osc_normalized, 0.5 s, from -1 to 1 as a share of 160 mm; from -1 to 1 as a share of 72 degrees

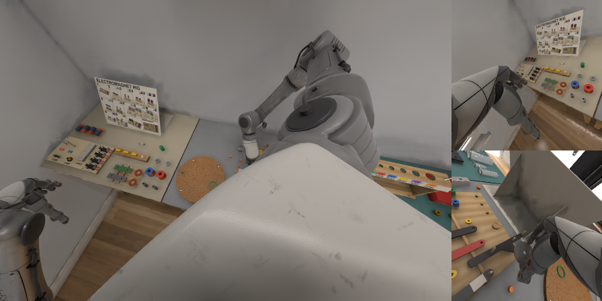R 263 -396 106, 1 0 -100, -83 55 -1, 29, tips 14 19 124, 17 80 124, 7 48 68, -11 47 60. L 498 233 392, 0 0 -100, -100 0 0, 104, tips 9 10 133, 25 -112 135, 6 -113 135, -11 -113 131. Base. Head -44 60. Camera 103 -48 840, 36 -35 -87, -69 -72 0

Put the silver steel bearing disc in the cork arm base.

[0.543, 0.501, 0.024, 0.009, -0.005, -0.044, 0.73, 0.000, 0.000, 0.000, 0.000, 0.000, 0.000, 0.000, 0.000, 0.000, 0.000, 0.000, 0.000, 0.000, 0.000, 0.000, 0.000, 0.000, 0.000, -1.00, 0.000, 0.000, 0.000, 0.000, 0.000, 0.000, 0.000, 0.000, 0.000, 0.000, 0.000, 0.000, 0.000, 0.000, 0.000, 0.000, 0.000]
